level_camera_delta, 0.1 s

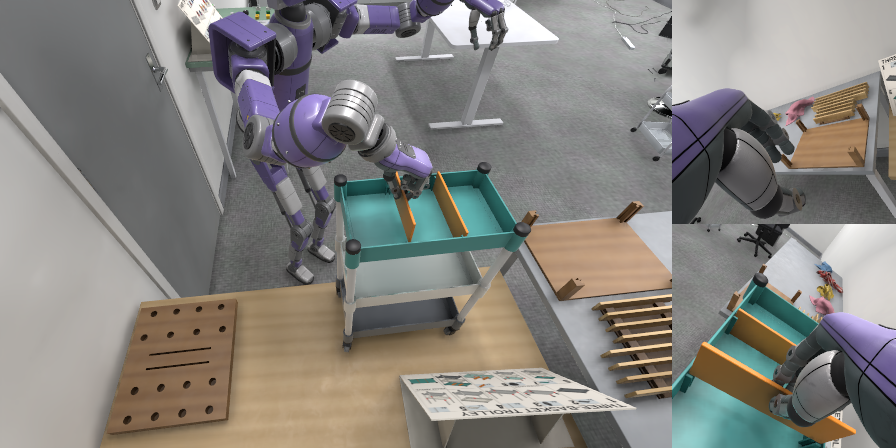R 129 461 455, 4 100 1, 100 -4 9, 1, tips 15 38 124, 23 53 125, 6 54 125, -10 43 55. L 434 413 1013, 21 94 -25, -62 33 71, 36, tips 15 -21 124, 23 -72 126, 6 -72 125, -10 -40 66. Base. Camera 989, 0 77 63, 100 0 0

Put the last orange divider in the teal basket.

R500504500500500500499t501510496i499494498m500496498r500500500 L500500500500500500499t500500500i500500500m500500500r500500500 B500500500
